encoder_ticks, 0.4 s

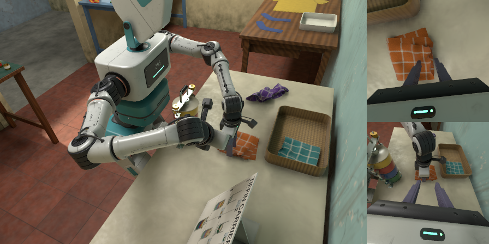R joints 101 65 -86 88 -50 77 -54, 506 -237 228, 14 69 -71, 98 -20 0, 49. L joints 96 -15 -110 49 105 -80 60, 511 -90 20, 4 7 -100, -3 -100 -7, 45. Torso joints 285. Base. Camera 661 -837 855, -33 67 -66, 92 39 -6
3193,2789,1073,3052,1481,2925,1433,49,3143,1875,797,2607,3245,1133,2732,45,285,0,0,2048

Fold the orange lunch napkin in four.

3193,2789,1073,3052,1481,2925,1433,49,3127,1858,796,2555,3241,1128,2701,45,285,0,0,2048
